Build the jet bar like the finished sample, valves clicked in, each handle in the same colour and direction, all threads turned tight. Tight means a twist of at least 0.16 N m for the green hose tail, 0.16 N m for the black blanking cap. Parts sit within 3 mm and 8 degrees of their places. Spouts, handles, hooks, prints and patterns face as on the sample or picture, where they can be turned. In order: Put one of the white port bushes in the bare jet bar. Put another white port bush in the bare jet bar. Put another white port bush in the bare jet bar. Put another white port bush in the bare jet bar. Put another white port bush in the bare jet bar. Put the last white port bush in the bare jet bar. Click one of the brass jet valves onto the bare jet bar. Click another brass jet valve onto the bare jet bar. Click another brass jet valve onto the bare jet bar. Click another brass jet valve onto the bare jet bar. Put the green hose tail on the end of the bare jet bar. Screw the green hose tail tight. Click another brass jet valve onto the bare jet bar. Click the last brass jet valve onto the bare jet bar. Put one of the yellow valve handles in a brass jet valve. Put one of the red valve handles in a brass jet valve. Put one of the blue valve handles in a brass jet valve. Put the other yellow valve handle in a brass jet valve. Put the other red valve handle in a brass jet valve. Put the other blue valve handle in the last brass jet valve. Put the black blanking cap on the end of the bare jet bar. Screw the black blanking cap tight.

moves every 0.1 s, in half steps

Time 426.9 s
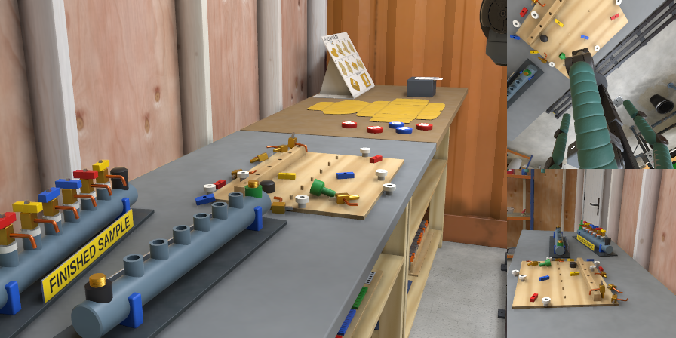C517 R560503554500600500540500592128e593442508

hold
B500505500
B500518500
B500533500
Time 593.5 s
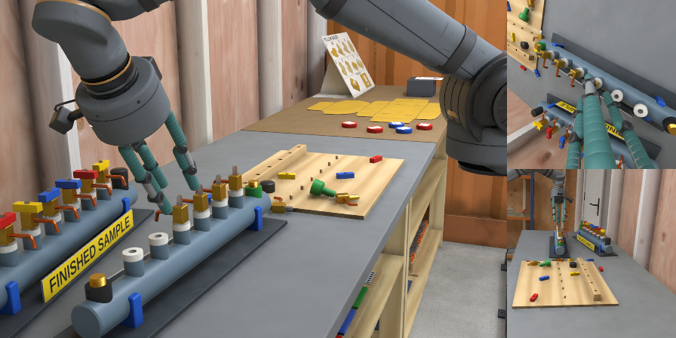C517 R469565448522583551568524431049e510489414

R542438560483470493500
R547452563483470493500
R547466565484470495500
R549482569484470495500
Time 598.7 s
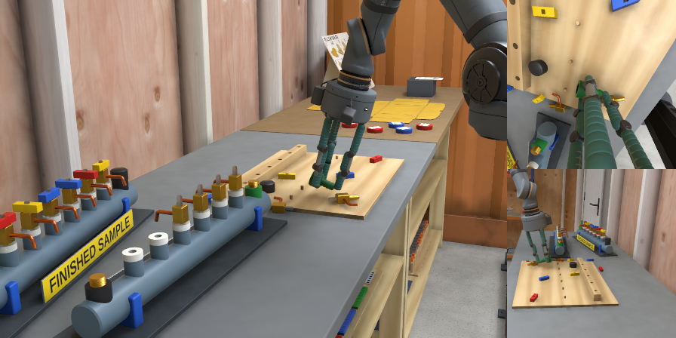C517 R533591540475597507580517558039e569478500

R488470489485524519500
R486478488483526518500
R486482488481526519500
R486482488481528519500
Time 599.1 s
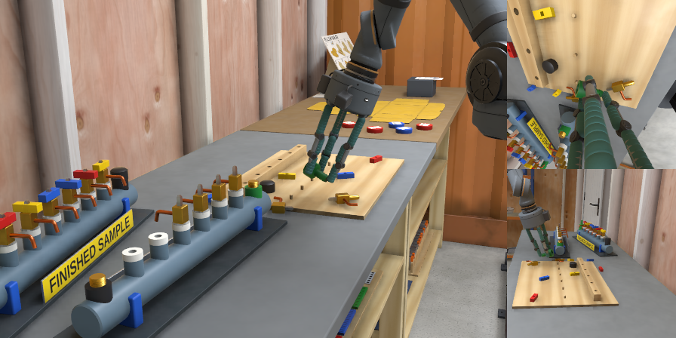C517 R530586538462593500586535537039e574476499

R488482489481528519500
R486482488479526519500
R485484486478524517500
R488484487478524515500
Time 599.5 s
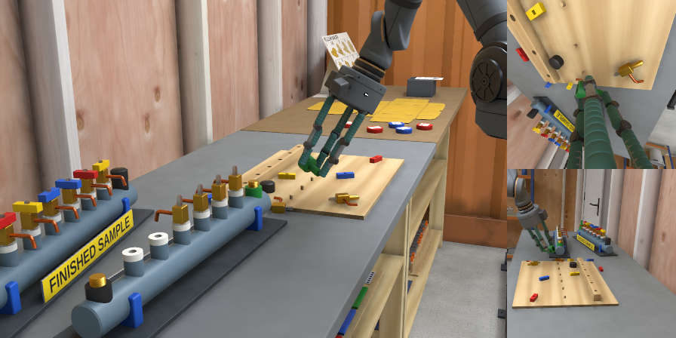C517 R527582535450586495585550513039e578476501

R486484488476524516500
R485484486476524516500
R485486486476522516500
R485486484474522517500
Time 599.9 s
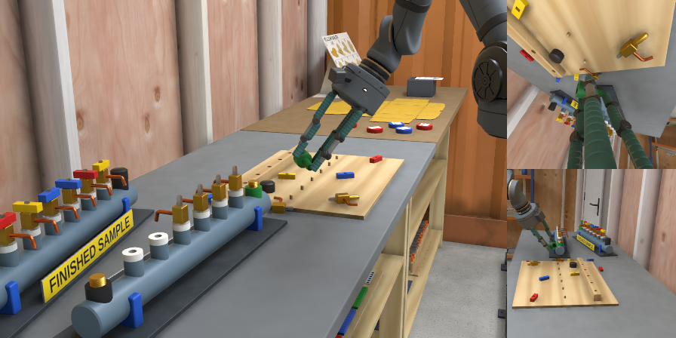C517 R524579532439578489579560488039e580477503

R485486486473522515500
R485488486473522515500
R483490484471520513500
R483490484471518513500
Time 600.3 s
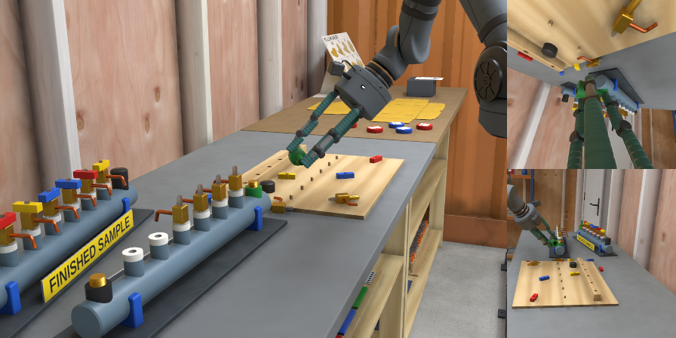C517 R520576528429569484569562462039e582479506

R483490484471518513500
R483490484471518513500
R484490482470518511500
R484490482468516512500
